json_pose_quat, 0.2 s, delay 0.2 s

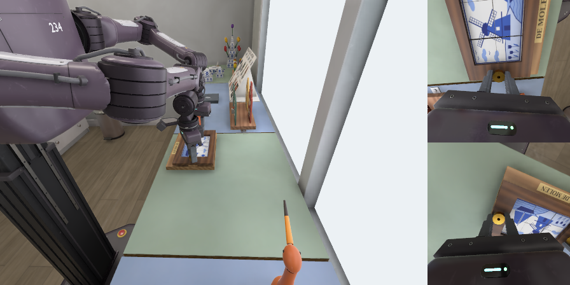R 370 151 49, 0 0 -100, -42 91 0, 26. L 369 361 48, 0 0 -100, -99 16 0, 26. Base. Camera 494 -423 482, -6 84 -54, 100 5 -4
{"right": {"position": [0.370, 0.151, 0.049], "rotation": [0.002, -0.216, 0.976, 0.000], "gripper": 0.026}, "left": {"position": [0.369, 0.361, 0.048], "rotation": [0.000, 0.646, -0.763, -0.001], "gripper": 0.026}, "base": [0.000, 0.000, 0.000]}

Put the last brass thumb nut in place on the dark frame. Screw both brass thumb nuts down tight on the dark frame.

{"right": {"position": [0.370, 0.150, 0.048], "rotation": [0.000, -0.540, 0.842, -0.002], "gripper": 0.041}, "left": {"position": [0.369, 0.361, 0.049], "rotation": [0.001, 0.869, -0.495, -0.001], "gripper": 0.041}}
